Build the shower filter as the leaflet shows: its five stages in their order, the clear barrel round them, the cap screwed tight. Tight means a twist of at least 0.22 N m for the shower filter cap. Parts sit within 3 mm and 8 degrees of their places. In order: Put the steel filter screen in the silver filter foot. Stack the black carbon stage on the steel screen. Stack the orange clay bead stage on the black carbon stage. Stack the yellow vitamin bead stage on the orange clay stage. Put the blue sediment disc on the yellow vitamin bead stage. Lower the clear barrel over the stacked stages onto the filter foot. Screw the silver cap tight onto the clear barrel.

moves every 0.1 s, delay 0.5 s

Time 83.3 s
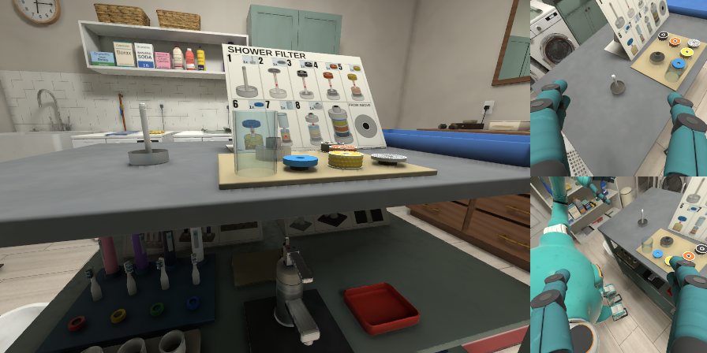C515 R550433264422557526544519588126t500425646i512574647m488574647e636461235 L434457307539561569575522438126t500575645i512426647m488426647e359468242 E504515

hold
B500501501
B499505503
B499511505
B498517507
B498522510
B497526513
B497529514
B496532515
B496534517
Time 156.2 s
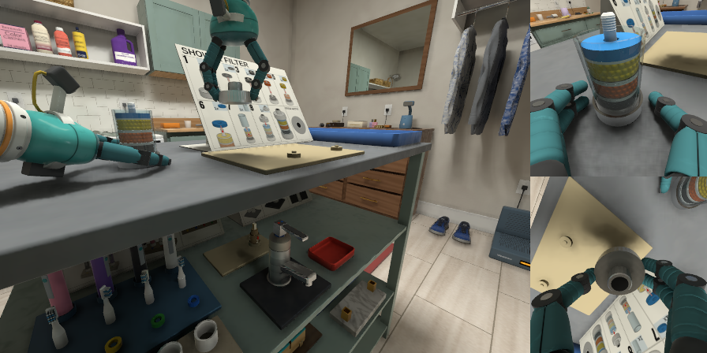C515 R480487358500600500401500513054t500464645i512536647m488535646e549446334 L448514336529530591593512466080t500549646i512452647m488452647e390516223 E467515

R451500483501493501500e454496481
R454500484501493501500
R461499487501494500500
R472499490500496500500
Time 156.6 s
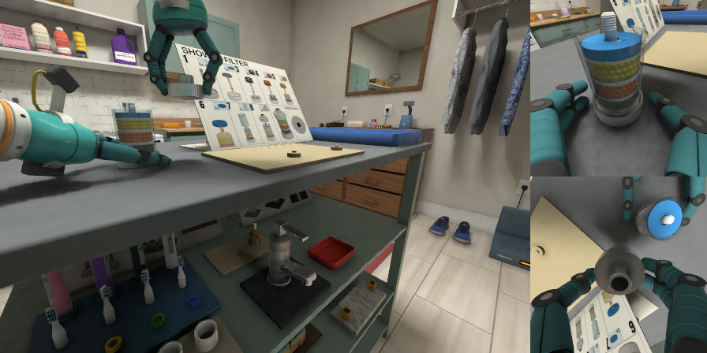C515 R458487350501600499400501502054t500464645i512536647m488535646e527446331 L448514336529530591593512466080t500549646i512452647m488452647e390516222 E467515

R484500494 L500500500
R494500498500499501500
hold
hold
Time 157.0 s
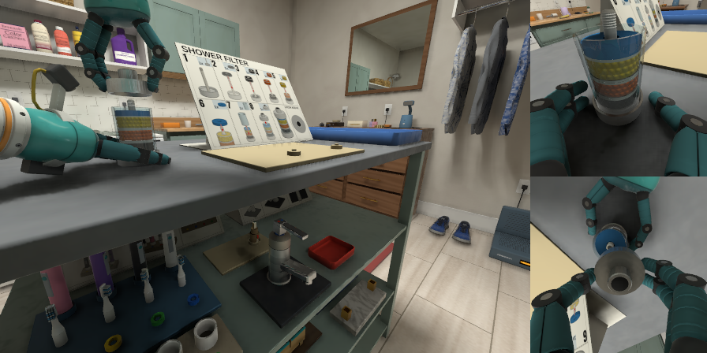C515 R439486344501600500400501492054t500464645i512536647m488535646e507444322 L448513336529530591593512466080t500549646i512452647m488452647e390516223 E467515

hold
Lt500488500m500519500
Lm500520500
Lm500519500
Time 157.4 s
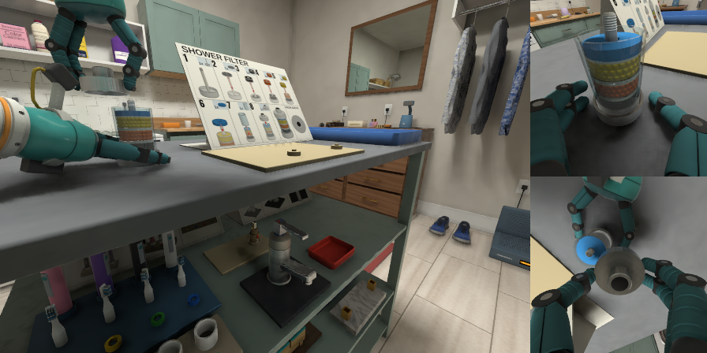C515 R434486342500600500401500490054t500464645i512536647m488535646e503445319 L448513336529530591593512466080t500549646i512452647m488452647e390516223 E467515

Lm500518499
R500500500 Lt500492498m500520497
Lt500487497
Lt500482496
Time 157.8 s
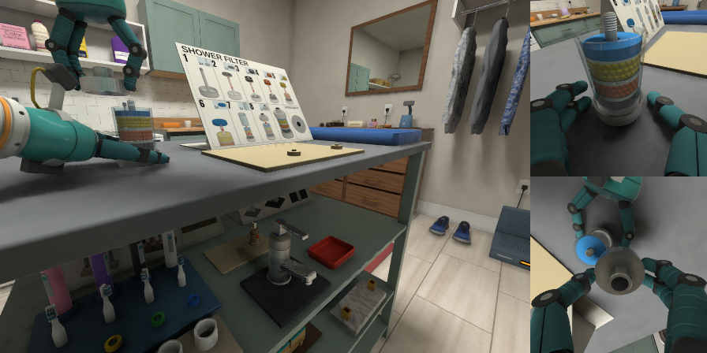C515 R434486342500600500401500490054t500464645i512536647m488535646e503445319 L448513336529530591593512466066t500541646i512452647m488464647e390516223 E467515

Lt500478496
Lt500475495
Lt500474495
hold
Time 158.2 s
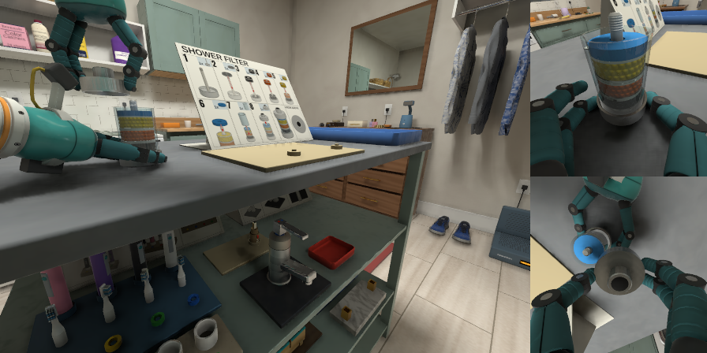C515 R434486342500600500401500490054t500464645i512536647m488535646e503445319 L448513336529530591593513466065t500542645i512452647m488468648e390516223 E467515

hold
R508500497
R518501494
R525501493501500500500
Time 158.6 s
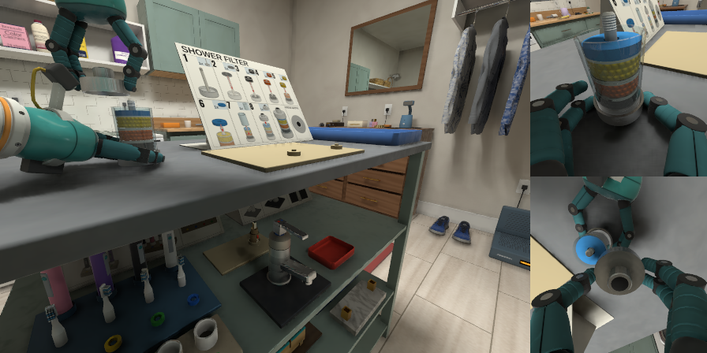C515 R434486342500600500401500490054t500464645i512536647m488535646e503445319 L448513336529530591593513466062t500536645i512452647m488462649e390516223 E467515

R525502492
R519505494
R510508497
R504508499
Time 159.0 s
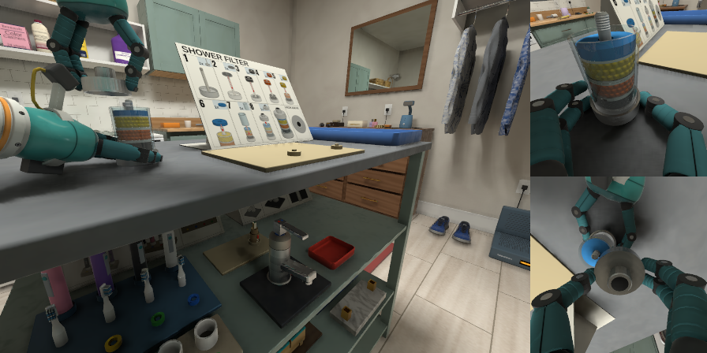C515 R438486341500600500401500490054t500464645i512536647m488535646e508445322 L448513336529530591593513466060t500534645i512452647m488460649e390516223 E467515

R501507500
R499506500
R499505500
R500506500
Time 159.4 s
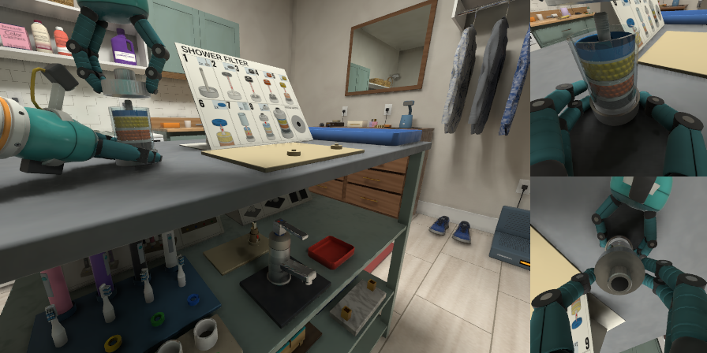C515 R446488339500600501401500490054t500464645i512536647m488535646e518446327 L448513336529530591593513466060t500533645i512452647m488460649e390516223 E467515

R500508500
hold
hold
hold
